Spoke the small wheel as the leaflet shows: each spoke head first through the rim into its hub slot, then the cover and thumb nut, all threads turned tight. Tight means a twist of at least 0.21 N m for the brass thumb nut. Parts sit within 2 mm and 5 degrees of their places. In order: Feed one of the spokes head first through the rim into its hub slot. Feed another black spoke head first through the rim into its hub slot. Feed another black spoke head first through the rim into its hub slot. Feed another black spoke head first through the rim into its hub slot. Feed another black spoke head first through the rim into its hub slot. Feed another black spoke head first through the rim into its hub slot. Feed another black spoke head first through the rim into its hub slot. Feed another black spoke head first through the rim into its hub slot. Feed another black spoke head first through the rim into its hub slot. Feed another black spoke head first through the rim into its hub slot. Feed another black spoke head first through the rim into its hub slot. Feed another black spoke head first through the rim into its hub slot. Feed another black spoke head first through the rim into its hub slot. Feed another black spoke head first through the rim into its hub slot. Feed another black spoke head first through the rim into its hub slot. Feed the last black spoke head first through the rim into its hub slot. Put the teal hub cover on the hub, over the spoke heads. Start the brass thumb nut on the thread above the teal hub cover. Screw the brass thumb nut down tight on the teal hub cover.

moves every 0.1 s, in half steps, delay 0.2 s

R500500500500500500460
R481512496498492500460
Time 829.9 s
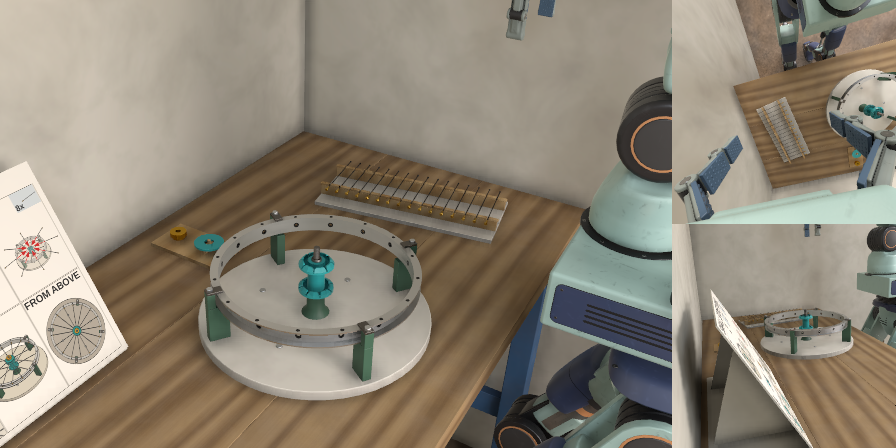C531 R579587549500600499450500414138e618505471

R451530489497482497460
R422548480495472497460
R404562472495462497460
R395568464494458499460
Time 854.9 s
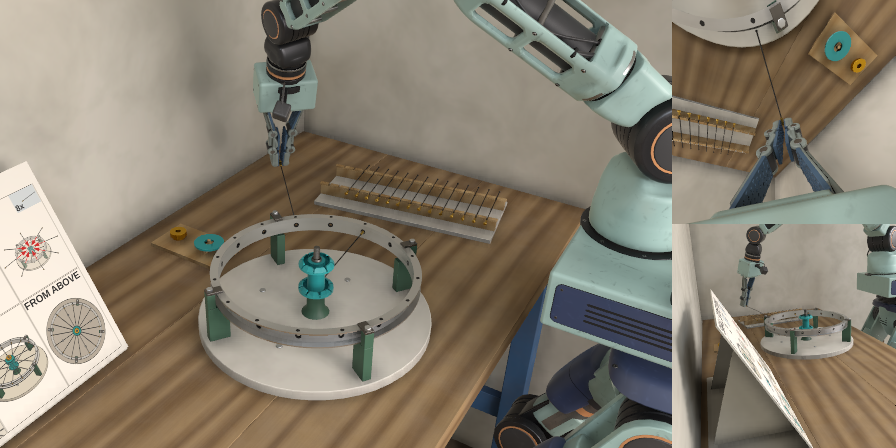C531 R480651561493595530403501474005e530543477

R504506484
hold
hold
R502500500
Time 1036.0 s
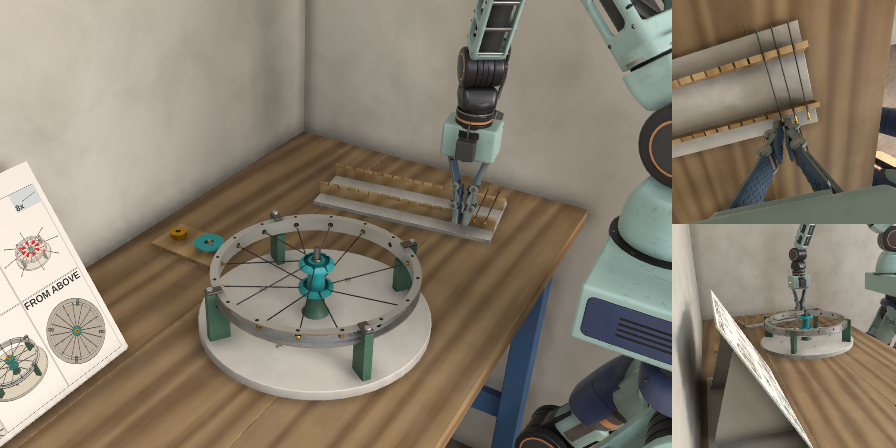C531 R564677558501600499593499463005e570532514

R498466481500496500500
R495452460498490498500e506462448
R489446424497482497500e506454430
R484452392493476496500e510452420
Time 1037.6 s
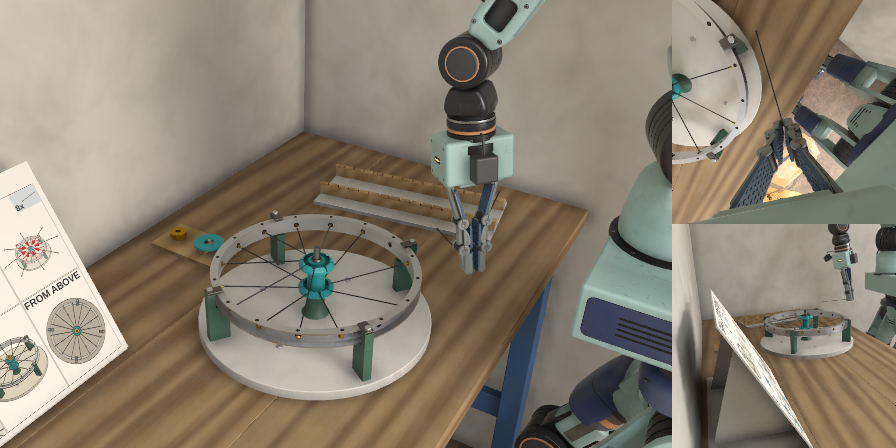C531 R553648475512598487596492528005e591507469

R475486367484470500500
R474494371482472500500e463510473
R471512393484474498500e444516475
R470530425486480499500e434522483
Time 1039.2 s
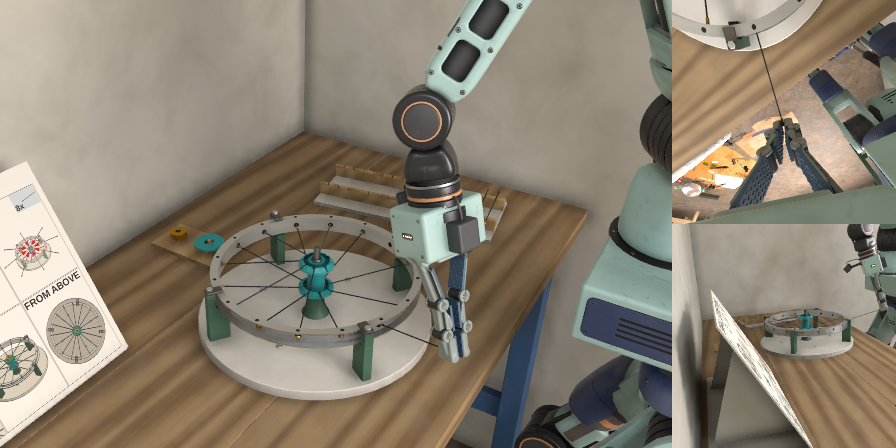C531 R541651436519595475579500561005e576512461

R494502507
R498502502
hold
R500500500
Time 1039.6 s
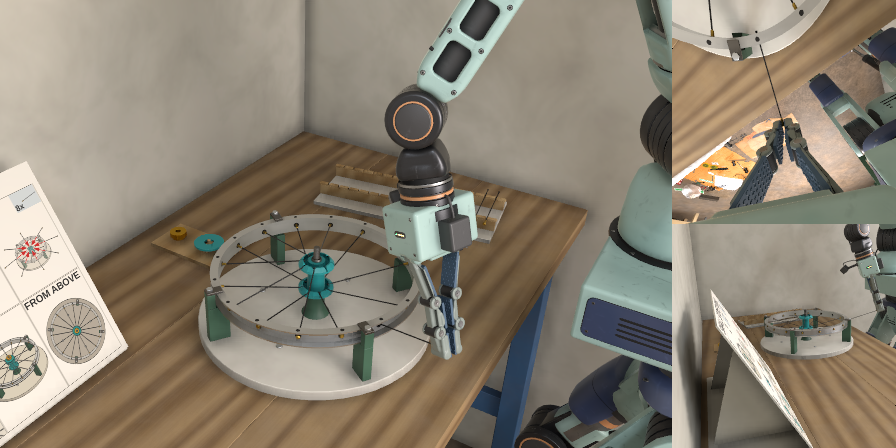C531 R539652438519595476579500561005e574513461

R499498504498500500500
R488498518493500496500
R474502535488500491500
R462506551485500486500
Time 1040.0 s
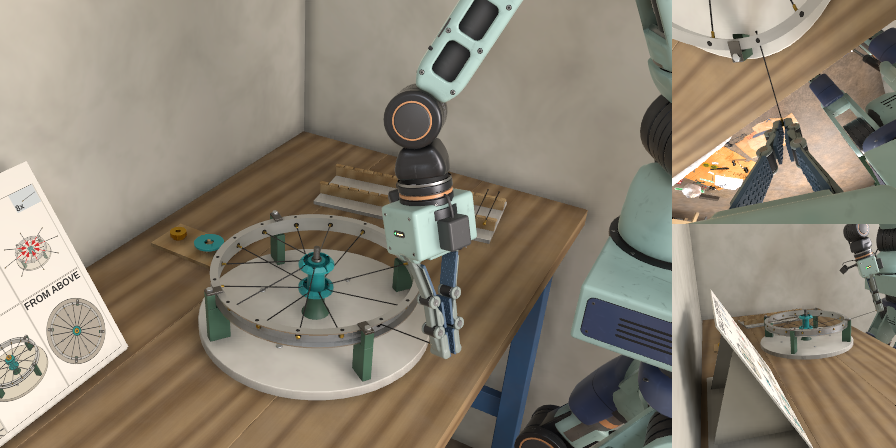C531 R538652439520594474579500561005e573513463

R456512560481500485500
R455520562479500485500
R456524558479500485500
R465524547482500488500e439556542
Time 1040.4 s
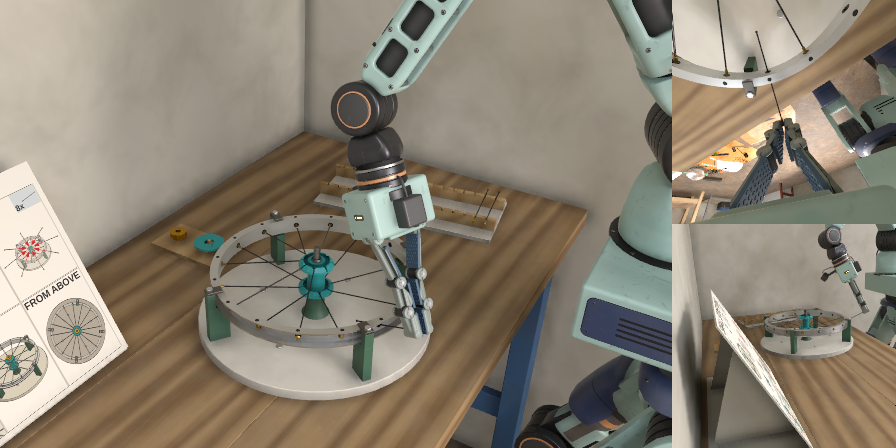C531 R530654450529588463579500561005e563519470

R476520532490500491500
R489510514497500497500
hold
hold
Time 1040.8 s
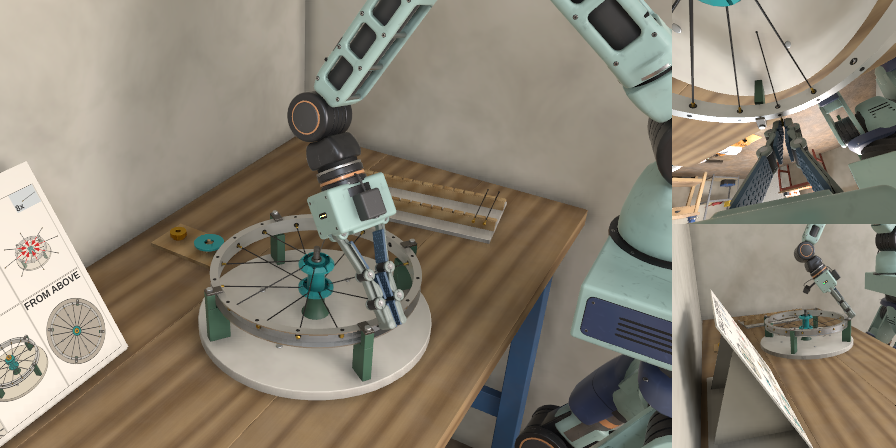C531 R523658459537580453579500561005e549532480

hold
R500500500500500500510
R500500500498500500507
hold
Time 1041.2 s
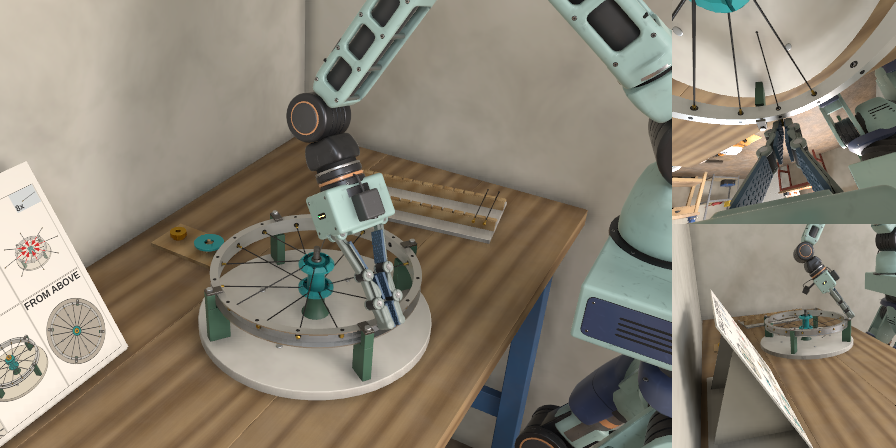C531 R523658459536581453579500561005e549532479

hold
R494492509
R483480523
R473486537498502498500
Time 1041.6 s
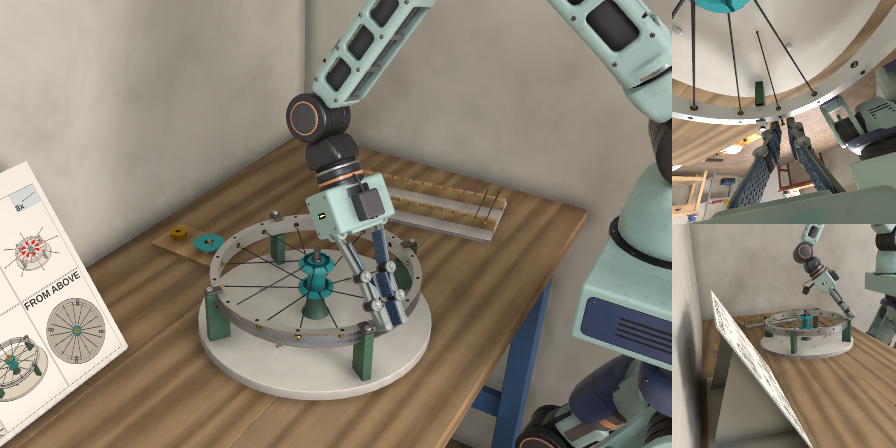C531 R523658459537580452579500561013e549532480

R467506544
R468528542498500498500
R476544532498500498500
R488550516
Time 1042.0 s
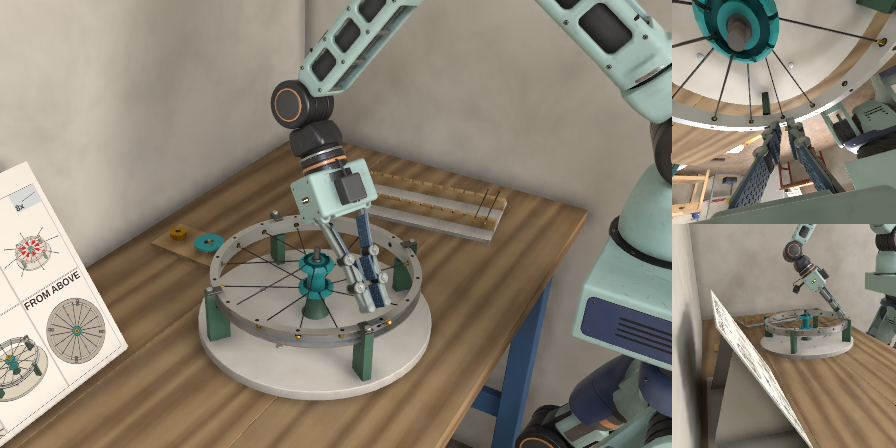C531 R516658468537579452579500561013e545537484

R502546498498500500500
R509534490
hold
hold
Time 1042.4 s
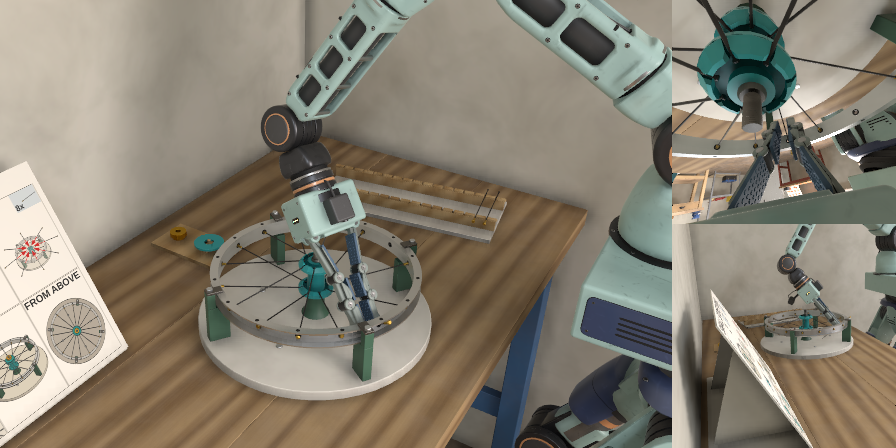C531 R515668469538578450579499561013e540545487

R500500500
hold
hold
R500500500500500500487
Re498500491
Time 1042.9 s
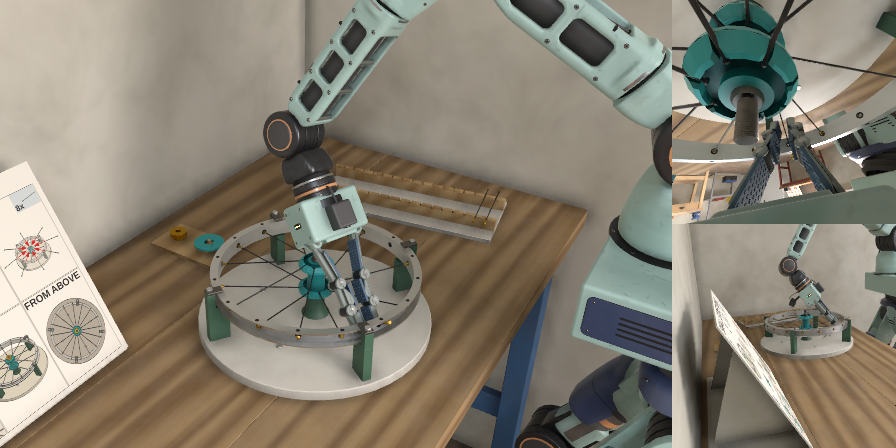C531 R515668469538578451579500561013e540545487

hold
hold
hold
hold
